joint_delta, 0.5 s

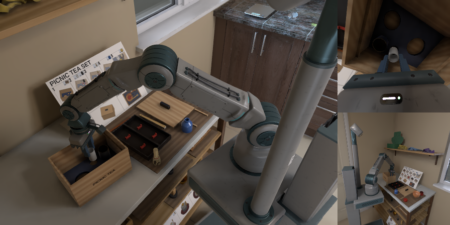R joints -51 50 -10 79 10 51 1, 499 431 90, 1 0 -100, -60 80 0, 29. Torso joints 596. Base. Camera -226 583 892, 59 -44 -68, -62 -78 -3

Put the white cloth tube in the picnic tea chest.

R501512502498501488501490 B500500500
